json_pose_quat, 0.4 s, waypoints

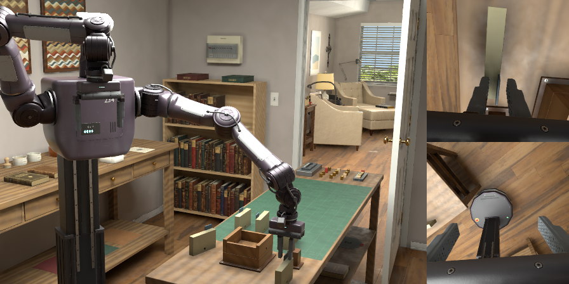R 431 -112 1415, 0 0 -100, 0 -100 0, 110. L 556 481 942, 0 -1 -100, -86 -51 1, 24. Base. Camera 1807 -640 1650, -82 54 -19, 55 84 1
{"right": {"position": [0.431, -0.112, 1.415], "rotation": [0.001, 1.000, -0.001, -0.001], "gripper": 0.110}, "left": {"position": [0.556, 0.481, 0.942], "rotation": [0.004, 0.869, -0.495, 0.000], "gripper": 0.024}, "base": [0.000, 0.000, 0.000]}

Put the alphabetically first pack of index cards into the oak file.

{"right": {"position": [0.430, -0.111, 1.416], "rotation": [0.000, 1.000, 0.000, 0.000]}, "left": {"position": [0.556, 0.481, 0.940], "rotation": [0.003, 0.867, -0.499, 0.001], "gripper": 0.000}}
